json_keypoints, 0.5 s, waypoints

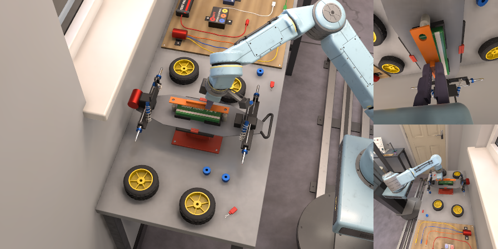R 619 5 183, 21 0 -98, 0 100 0, 7. Base. Camera 466 809 1301, 15 -53 -83, -97 -25 -2
{"arm": {"points": [593.7, 5.2, 300.3, 619.5, -8.1, 183.1, 619.4, 18.6, 183.1]}, "base": [0.0, 0.0, 0.000]}

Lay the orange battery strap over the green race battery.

{"arm": {"points": [593.2, 5.6, 289.4, 619.1, -4.3, 172.2, 619.1, 15.7, 172.2]}, "base": [0.0, 0.1, 0.000]}
